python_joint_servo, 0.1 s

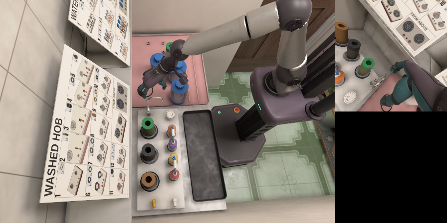R joints 6 31 -4 92 38 27 -54, 634 -29 1065, 0 0 -100, 96 27 0, 80, tips 15 -1 125, 24 94 125, 7 95 126, -10 40 66, -21 39 59. Torso joints 747. Base. Camera 662 403 1881, -8 -37 -92, -99 14 3
arm.servo_j([0.109, 0.536, -0.067, 1.610, 0.656, 0.479, -0.937])
arm.gripper.move(0.080)
arm.move_thumb(0.015, -0.001, 0.125)
arm.move_index(0.024, 0.094, 0.125)
arm.move_middle(0.007, 0.095, 0.126)
arm.move_ring(-0.010, 0.040, 0.066)
arm.move_little(-0.021, 0.039, 0.059)
torso.move(0.747)
base.move(0.000, 0.000, 0.000)

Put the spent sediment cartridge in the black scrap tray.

arm.servo_j([-0.077, 0.553, -0.135, 1.602, 0.629, 0.436, -0.806])
arm.gripper.move(0.081)
arm.move_thumb(0.015, -0.002, 0.125)
arm.move_index(0.024, 0.095, 0.125)
